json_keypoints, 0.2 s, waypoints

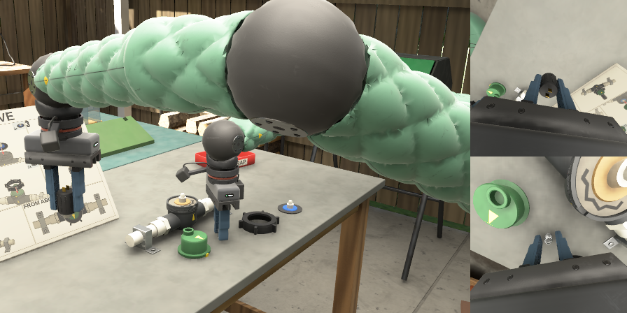R 678 281 17, 0 0 -100, 81 -58 0, 27. L 749 615 167, 0 0 -100, 85 52 0, 30. Camera 37 1082 511, 58 -76 -30, -79 -61 3
{"right": {"points": [678.2, 281.0, 136.9, 658.7, 294.5, 16.9, 697.0, 266.9, 16.8]}, "left": {"points": [749.2, 614.9, 287.4, 770.4, 627.9, 167.4, 727.8, 601.9, 167.4]}}

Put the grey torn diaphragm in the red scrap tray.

{"right": {"points": [678.5, 281.0, 164.4, 659.2, 295.1, 44.5, 697.5, 267.6, 44.4]}, "left": {"points": [749.8, 615.3, 287.0, 765.1, 624.5, 167.0, 734.3, 605.7, 167.1]}}
